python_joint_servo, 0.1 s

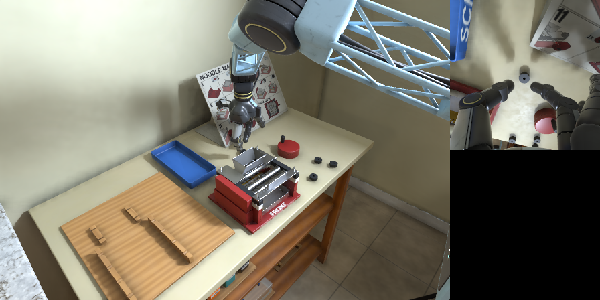R joints -15 69 -49 85 59 55 27, 791 -192 60, -1 0 -100, 18 -98 0, 32, tips 0 -34 175, 30 122 158, 0 21 176, -30 122 160. Torso joints 646. Base. Camera 274 587 697, 50 -64 -59, -80 -60 -3
arm.servo_j([-0.263, 1.205, -0.854, 1.490, 1.035, 0.956, 0.475])
arm.gripper.move(0.032)
arm.move_thumb(0.000, -0.034, 0.175)
arm.move_index(0.030, 0.122, 0.158)
arm.move_middle(0.000, 0.021, 0.176)
arm.move_ring(-0.030, 0.122, 0.160)
torso.move(0.646)
base.move(0.000, 0.000, 0.000)

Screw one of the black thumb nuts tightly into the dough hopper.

arm.servo_j([-0.260, 1.221, -0.844, 1.491, 1.054, 0.935, 0.463])
arm.gripper.move(0.038)
arm.move_thumb(0.000, -0.033, 0.176)
arm.move_index(0.030, 0.124, 0.157)
arm.move_middle(0.000, 0.030, 0.178)
arm.move_ring(-0.030, 0.125, 0.157)
torso.move(0.647)
